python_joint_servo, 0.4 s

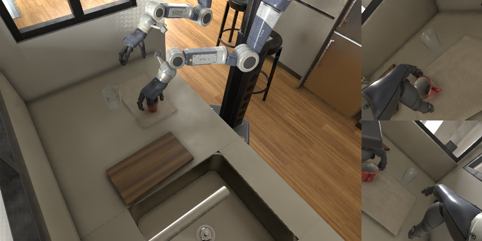R joints -22 13 19 95 1 -59 -7, 559 -140 1073, 21 3 -98, 97 14 21, 96, tips 15 -12 123, 23 106 124, 6 106 125, -10 40 66, -21 40 60. L joints 0 29 -23 68 -2 -60 21, 600 85 1003, 0 0 -100, -100 5 0, 83, tips 16 2 125, 24 -96 126, 6 -96 126, -10 -40 66, -22 -39 59. Torso joints 816. Camera 911 728 1795, -36 -49 -79, -82 57 2
right.servo_j([-0.380, 0.235, 0.326, 1.664, 0.009, -1.030, -0.114])
right.gripper.move(0.096)
right.move_thumb(0.015, -0.012, 0.123)
right.move_index(0.023, 0.106, 0.124)
right.move_middle(0.006, 0.106, 0.125)
right.move_ring(-0.010, 0.040, 0.066)
right.move_little(-0.021, 0.040, 0.060)
left.servo_j([-0.004, 0.507, -0.397, 1.189, -0.035, -1.049, 0.371])
left.gripper.move(0.083)
left.move_thumb(0.016, 0.002, 0.125)
left.move_index(0.024, -0.096, 0.126)
left.move_middle(0.006, -0.096, 0.126)
left.move_ring(-0.010, -0.040, 0.066)
left.move_little(-0.022, -0.039, 0.059)
torso.move(0.816)

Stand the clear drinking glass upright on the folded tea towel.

right.servo_j([-0.381, 0.242, 0.326, 1.658, 0.006, -1.030, -0.114])
right.move_thumb(0.015, -0.013, 0.123)
right.move_little(-0.021, 0.040, 0.059)
left.servo_j([0.016, 0.527, -0.382, 1.324, -0.010, -1.199, 0.328])
left.gripper.move(0.084)
left.move_thumb(0.015, 0.002, 0.125)
left.move_little(-0.022, -0.040, 0.059)
